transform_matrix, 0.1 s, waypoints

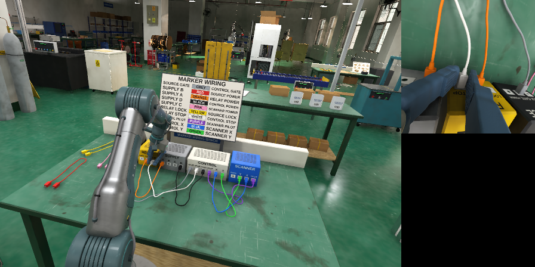R 659 14 846, 4 24 -97, 21 95 24, 18. Base. Camera -337 -197 1481, 91 -3 -41, 0 -100 8
matrix: -0.977 0.208 0.043 0.659 0.213 0.947 0.240 0.014 0.009 0.244 -0.970 0.846; gripper: 0.018
base: 0.000 0.000 0.000

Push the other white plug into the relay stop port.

matrix: -0.978 0.203 0.048 0.656 0.208 0.948 0.241 0.016 0.004 0.246 -0.969 0.858
